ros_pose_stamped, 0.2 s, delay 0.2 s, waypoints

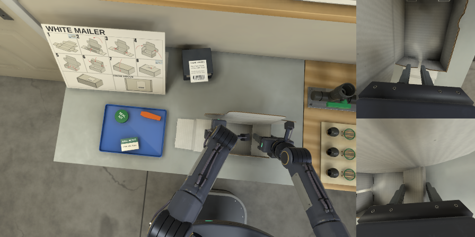R 539 -113 60, 36 17 -92, 4 -99 -16, 55. L 535 84 77, 17 0 -99, -98 2 -17, 26. Base. Camera 427 214 1078, 15 1 -99, 9 -100 0
right_pose: {position: {x: 0.5390, y: -0.1128, z: 0.0597}, orientation: {x: -0.979, y: -0.006, z: -0.183, w: 0.084}}
right_gripper: {position: 0.0547}
left_pose: {position: {x: 0.5348, y: 0.0837, z: 0.0766}, orientation: {x: -0.698, y: 0.710, z: -0.062, w: 0.060}}
left_gripper: {position: 0.0260}
base: {forward: 0.0000, left: 0.0000, turn_left: 0.000}

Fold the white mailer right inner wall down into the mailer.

right_pose: {position: {x: 0.5475, y: -0.1089, z: 0.0407}, orientation: {x: -0.963, y: 0.009, z: -0.270, w: 0.008}}
right_gripper: {position: 0.0542}
left_pose: {position: {x: 0.5333, y: 0.0845, z: 0.0663}, orientation: {x: -0.700, y: 0.709, z: -0.055, w: 0.057}}
left_gripper: {position: 0.0280}
base: {forward: 0.0002, left: -0.0003, turn_left: 0.000}
